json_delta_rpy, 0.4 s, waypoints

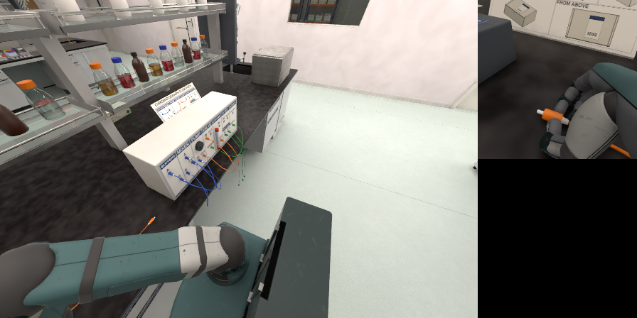R 510 462 805, -4 60 -80, 100 7 0, 1, tips 19 35 105, 19 58 107, 7 44 71. Base. Head -66 46. Camera -27 99 1559, 29 -64 -72, -91 -41 0

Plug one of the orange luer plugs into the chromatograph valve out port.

{"arm": {"position": {"x": -2.5, "y": -6.6, "z": 25.0}, "rotation": {"roll": -0.1, "pitch": 0.1, "yaw": -0.2}, "grip": 0.00, "thumb": {"thumb_x": 0.9, "thumb_y": 15.2, "thumb_z": -7.5}, "index": {"index_x": 2.0, "index_y": -14.9, "index_z": -8.4}, "middle": {"middle_x": 0.0, "middle_y": 0.0, "middle_z": -5.0}}, "head": {"pan": 0.2, "tilt": 0.0}}
